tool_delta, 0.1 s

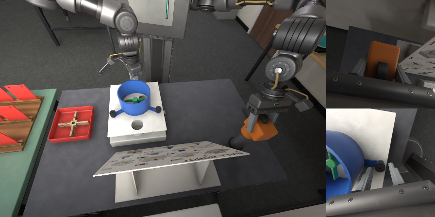R -117 531 546, 0 100 0, -49 0 87, 42. L 353 440 246, 5 91 -40, -99 0 -14, 58. Base. Camera 667, 4 81 58, 100 -5 0

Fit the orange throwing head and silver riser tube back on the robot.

R501499465500500500500 L509501480500500500490 B500500500
